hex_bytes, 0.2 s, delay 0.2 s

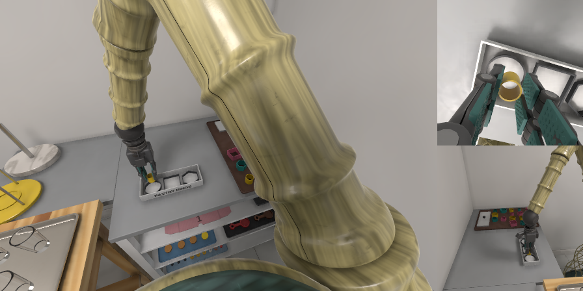R -286 548 452, 1 100 -1, 95 -1 31, 26. Base. Head -24 41. Camera 1479, 0 66 75, 100 0 0

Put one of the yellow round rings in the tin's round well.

800800800800800800CE5800800800800800
